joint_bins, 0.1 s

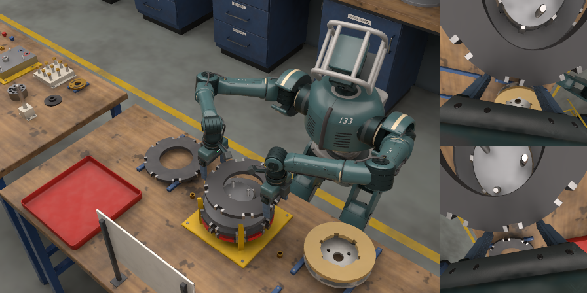R joints 101 52 -88 101 -82 100 140, 457 -255 210, -1 -3 -100, 100 0 -1, 91. L joints 111 14 -101 88 -71 87 161, 456 18 209, 0 4 -100, -100 -1 0, 91. Torso joints 358. Base. Camera 1380 628 1490, -54 -50 -68, -65 76 -3

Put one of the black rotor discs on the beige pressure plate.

130 118 127 130 130 125 138 210 130 143 127 142 127 128 129 209 128 128 128 128
